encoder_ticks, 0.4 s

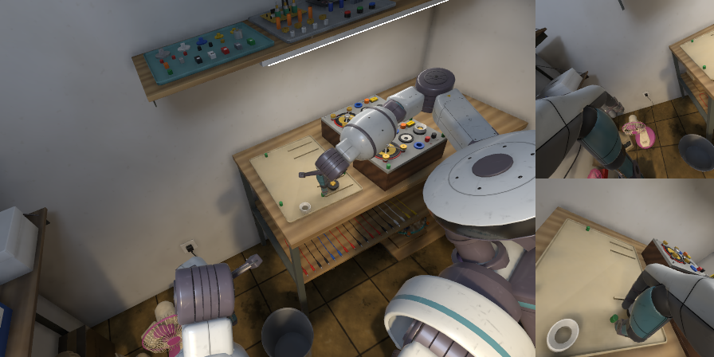R joints 140 40 -105 124 66 -103 129, 672 -139 58, 0 0 -100, 68 -73 0, 12, tips 22 36 154, 23 81 155, 9 55 93. L joints 38 82 41 129 88 -99 33, 514 456 293, 0 0 -100, -100 0 0, 119, tips 21 14 152, 30 -130 154, 6 -130 154. Torso joints 270. Base. Camera 130 503 944, 59 -42 -69, -69 -71 -16
3641,2506,858,3459,2804,875,3511,12,22,36,154,23,81,155,9,55,93,2482,2978,2518,3513,3051,926,2429,119,21,14,152,30,-130,154,6,-130,154,270,0,0,2048

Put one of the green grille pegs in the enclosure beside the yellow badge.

3632,2503,856,3452,2800,879,3508,12,22,36,153,23,81,155,9,55,93,2482,2978,2517,3513,3051,928,2429,119,21,14,152,30,-130,154,6,-130,154,270,0,0,2048
